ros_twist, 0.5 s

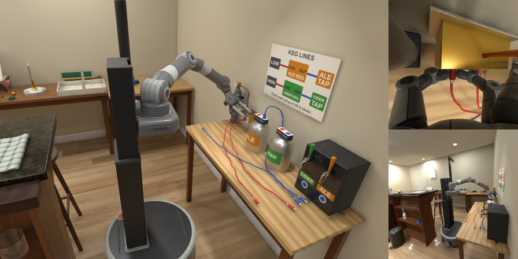R 736 358 871, 43 -28 -86, 10 -93 35, 12, tips 0 -20 157, 30 126 156, 0 15 161, -30 126 156. Base. Camera -102 -1113 1610, 28 84 -47, 95 -30 4

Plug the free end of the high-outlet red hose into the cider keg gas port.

twist: {linear: {x: 0.000, y: 0.000, z: 0.000}, angular: {x: 0.00, y: 0.00, z: 0.00}}
gripper: {position: 0.026}
thumb: {thumb_x: 0.000, thumb_y: -0.008, thumb_z: 0.000}
index: {index_x: 0.000, index_y: 0.000, index_z: 0.000}
middle: {middle_x: 0.000, middle_y: 0.014, middle_z: -0.001}
ring: {ring_x: 0.000, ring_y: -0.002, ring_z: 0.002}
cmd_vel: {linear: {x: -0.001, y: 0.000}, angular: {z: 0.001}}
